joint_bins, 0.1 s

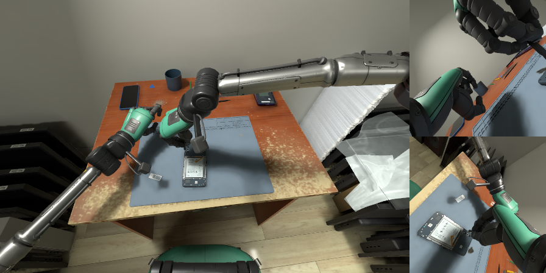R joints 103 23 -107 105 83 -46 -9, 435 66 846, 18 -17 -97, 2 98 -17, 0, tips 15 36 125, 21 47 122, 4 52 123, -9 33 67, -19 34 62. L joints 4 39 -20 110 -20 -3 45, 555 162 822, 74 -24 -63, -53 37 -76, 11, tips 17 -29 106, 18 -65 108, 7 -44 74, -10 -40 66, -21 -39 60. Torso joints 217. Base. Head 0 44. Camera 148 0 1258, 60 0 -80, 0 -100 0

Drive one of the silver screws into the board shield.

129 127 127 130 120 126 146 0 128 128 128 128 128 128 128 128 128 128 128 128 128 128 128 128 128 128 128 128 128 128 30 128 128 128 128 128 128 128 128 128 128 128 128 128 128 128 128 128 128 128 128 128
